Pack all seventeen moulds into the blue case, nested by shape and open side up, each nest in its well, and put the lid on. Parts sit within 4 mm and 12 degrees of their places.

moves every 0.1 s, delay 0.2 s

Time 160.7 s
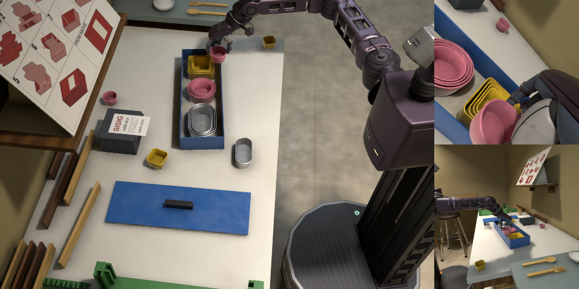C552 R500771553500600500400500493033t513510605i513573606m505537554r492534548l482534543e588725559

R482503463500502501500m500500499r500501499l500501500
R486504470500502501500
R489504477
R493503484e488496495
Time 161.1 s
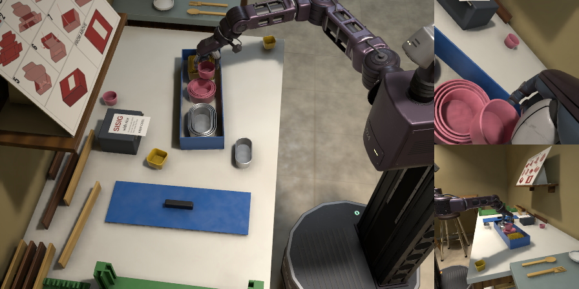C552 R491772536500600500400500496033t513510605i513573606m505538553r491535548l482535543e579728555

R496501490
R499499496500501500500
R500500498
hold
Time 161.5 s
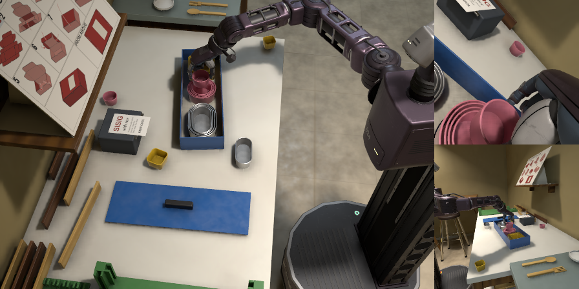C552 R488773531500600500400500497033t513510605i513573606m505538552r491535547l482535543e575727554

hold
R502504499
R503509499
R503514500501500500500
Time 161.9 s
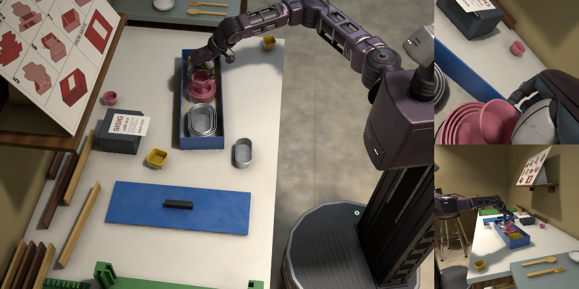C552 R488774530500600500400500497033t513510605i513573606m505538552r491535547l482535543e575727554

R501517500
R499516499
R499513499
R499508499
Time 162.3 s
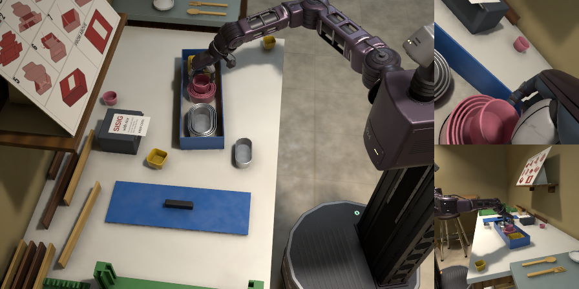C552 R489780531500600501400500497033t513510605i513573606m505538552r491535547l482535543e575729553

R500504499
R500501499
hold
R502499499
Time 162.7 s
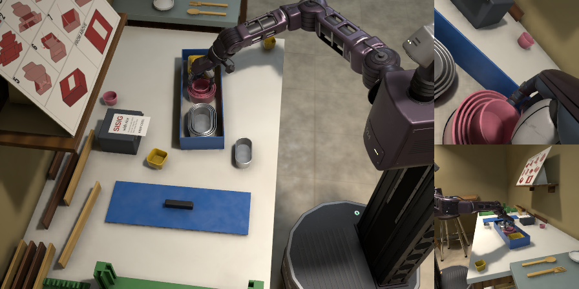C552 R488784531500600501400500497033t513510605i513573606m505538552r491535547l482535543e574729553

R504499499
hold
hold
hold
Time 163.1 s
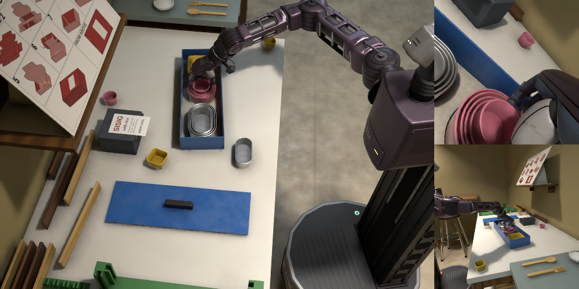C552 R489784531500600501400500497033t513510605i513573606m505538552r491535547l482535543e575729553

Rt500514498i501486499r500501500
R501498499t500505500i500495500
R501497499t500499500i500501500r500499500
R501497499t500497500i500503500r500499500
Rt500495500i500505500
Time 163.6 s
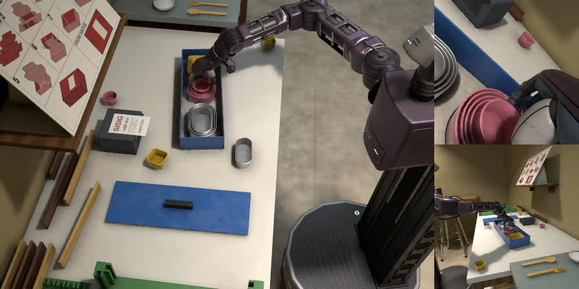C552 R489783531500600501400500498035t513509605i513574606m505538552r492535547l482535543e575729553

Rt500485500i500511499m500499504r500499503l500498502
Rt500488500i500509499m500500505l500499502
Rt500493499i500502500m500500506r500501504l500499504
R500498499t500503499i500494500m500500507r500500506l501499506
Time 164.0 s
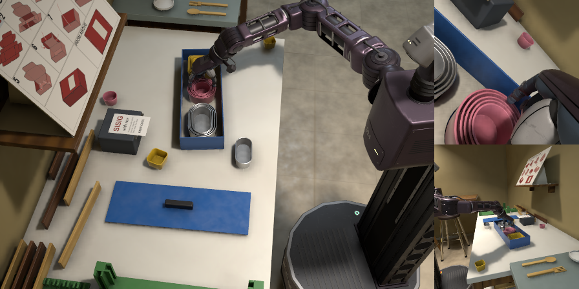C552 R489783531500600501400500497053t513496605i513585605m505537556r492534550l482534545e575729553

R501494499t500504500
R502489497i500497500
R505486492t500507501i500495501m500499500l501500500
R508485485t500501500i500499500m500499500l500500499
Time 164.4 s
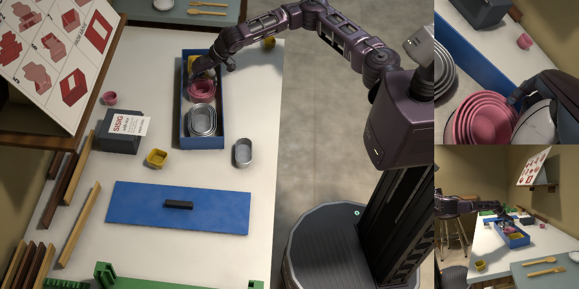C552 R489781530500600501400500498047t513498605i513579605m505537562r492534555l482533550e576728554

R513490474500501499500t500507500i500492500m500500499r500500499
R519495464t500513500i500486500m500500498r500500497l500500498
R523498456500501500500t500498500i500503500m500501500r500500501l500500501
R525499453500502500500m500500501r500500501l500500501
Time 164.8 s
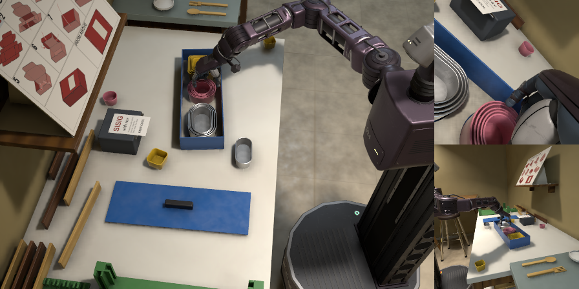C552 R495776520500600501400500498034t513507605i513570606m505536561r492534554l482533549e576728554

R526500451e490500495
R525500452499501500500e487500493
R525499452499502500500e482502489
R526500452e477504484
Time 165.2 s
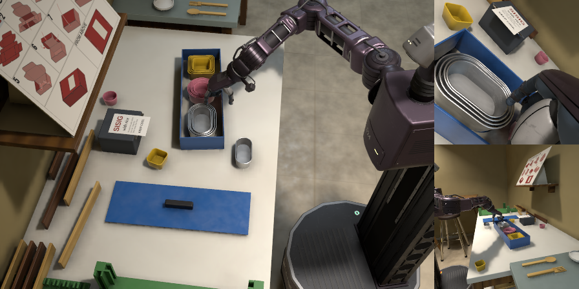C552 R505776500500600501400500501044t513501605i513578606m505536562r492534555l482533550e573728552

R525500452500501499500e473497482
R524500453499501499500e469487476
R521502459e470479475
R518506466500501500500
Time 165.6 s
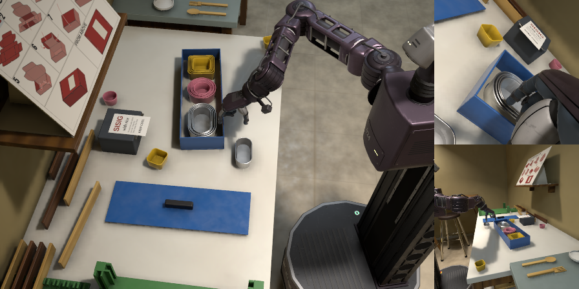C552 R515776481500600500400500503044t513500605i513578606m505536562r492534555l482533550e561727544

R513512477
R509517485500501499500e485488483
R505514491e490490488
R503509495e495494494
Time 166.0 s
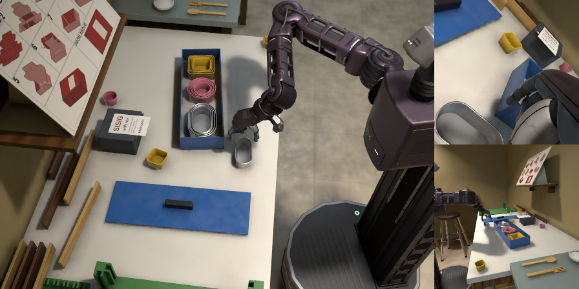C552 R521781470500600500400500504044t513500605i513578606m505536562r492534555l482533550e552721535

R502504498e498499496
R501501499e500499501
hold
hold
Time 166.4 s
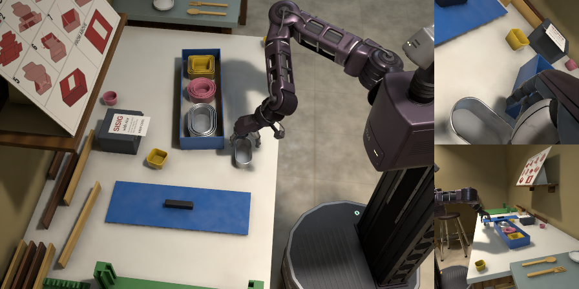C552 R522784469501600500400501504044t513500605i513578606m505536562r492534555l482533550e550719533

R500504499500500501500
R500509498e497500496
R501512498e496500494
R501512499e497500496
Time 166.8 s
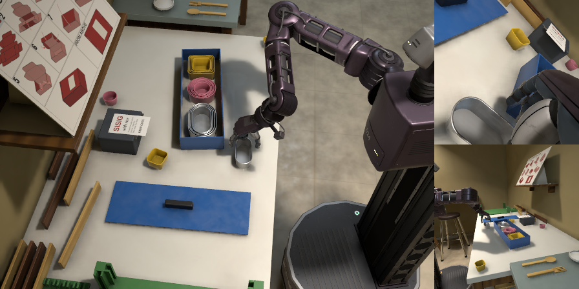C552 R522786469500600500400500504044t513500605i513578606m505536562r492534555l482533550e550720532

R501509500
R500506499
hold
hold
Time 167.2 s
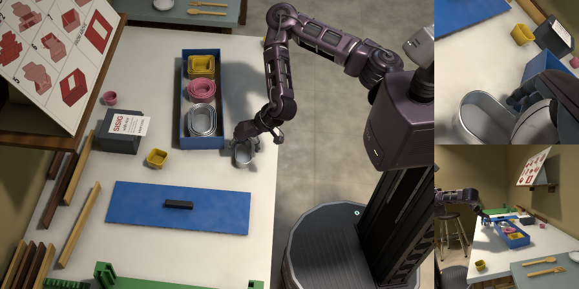C552 R522790469500600500400500504044t513500605i513578606m505536562r492534555l482533550e549720531

hold
Rt500510500i500490500
R501500500
Rt500509499i500491499
R501500499t500508499i500490499
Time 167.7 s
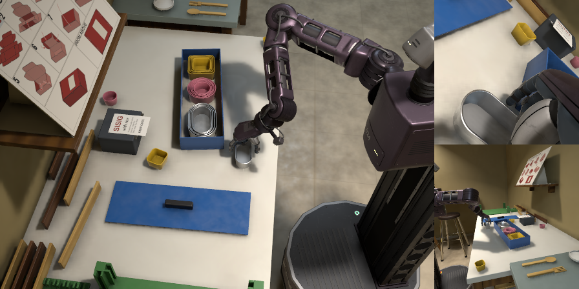C552 R522790468500600500400500504037t513505605i513572606m505536562r492534555l482533550e549720531

Rt499500500i500497500
R500499499t500508500i501490499m500500498r500500498l500500498
R500495500t501516499i502483498m500500497l501500498
R499488501t502518498i502483497r500500497
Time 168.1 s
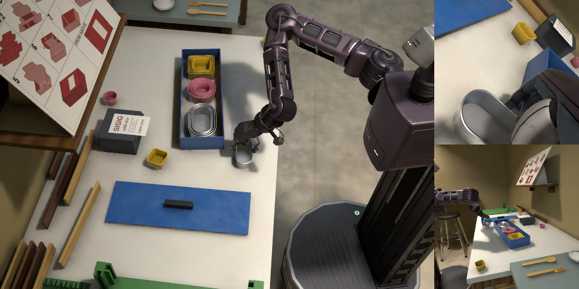C552 R522790469500600500400500504032t512508605i512568605m505536562r492534555l482533550e548720531

R496478503t502522496i502480496m500500497l501500498
R492469506r500500498
R489465510500499500500m500500497r500500498l500500498e514479513
R485466513t502520497r500500498l500500498
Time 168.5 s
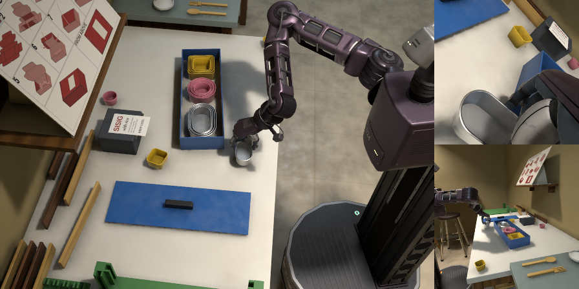C552 R520784470500600500400500504030t513509605i513567605m505536558r492534552l483533547e551716533

R479475517500498500500
R473486522m500500498r500500498l500501498
R467494528501498501500
R463498531501498501500
